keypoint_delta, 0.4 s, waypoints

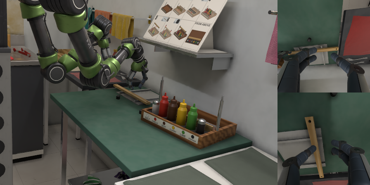R 27 433 1570, -7 100 7, -84 -2 -55, 39, tips 0 -28 145, 12 28 146, -12 27 146. L -146 341 1682, 23 96 15, -38 -5 93, 36, tips 0 27 146, 12 -26 147, -12 -26 147. Base. Camera 532, 3 28 96, 100 -10 0

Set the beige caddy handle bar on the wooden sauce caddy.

R511554556494500499502500504t500501500i500499500 L500500500t500500500i500500500m500500500 B500500500
